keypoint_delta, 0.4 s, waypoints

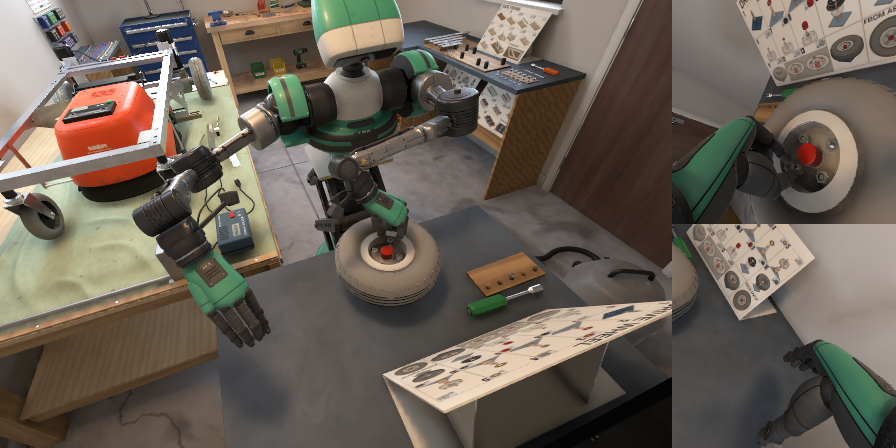R -203 496 305, 0 100 0, 74 0 -68, 95, tips 15 -8 124, 21 102 126, 4 102 125, -12 103 122, -27 100 104. L 95 569 539, 9 99 11, -91 4 40, 2, tips 15 -33 124, 16 -58 126, 7 -43 69, -10 -41 61, -22 -40 55. Base. Camera 690, -5 69 73, 100 7 0

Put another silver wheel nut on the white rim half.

R500500500497500503504500497t500499500i500501499m500500500l500501499 L501507499503500499495500502t500496499i501504499m500500500r500500500l501500501 B500500500
